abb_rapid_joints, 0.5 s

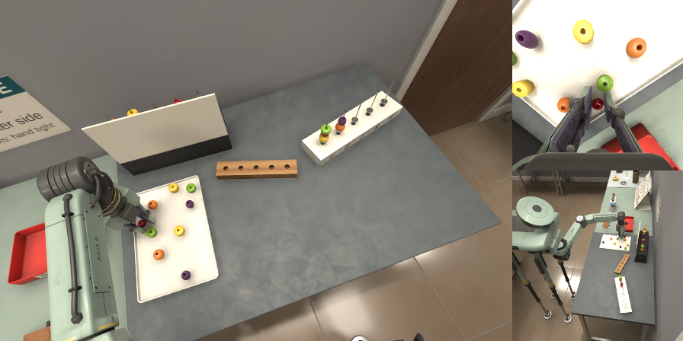R joints -80 98 86 78 -97 -96 133, 678 389 885, 0 0 -100, -75 66 0, 20. Torso joints 617. Base. Camera 382 125 1486, 48 -8 -88, -34 -94 -10
MoveAbsJ [-80.1,98.0,85.5,77.9,-96.9,-96.1,133.1], vmax, fine, tool0;
g_MoveTo 19.7;
Set_torso [617.2];
Set_base [0.0,0.0,0.0];

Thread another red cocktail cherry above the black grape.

MoveAbsJ [-79.8,99.2,84.0,78.5,-97.9,-97.7,130.9], vmax, fine, tool0;
g_MoveTo 15.3;
Set_base [-0.1,0.1,0.0];
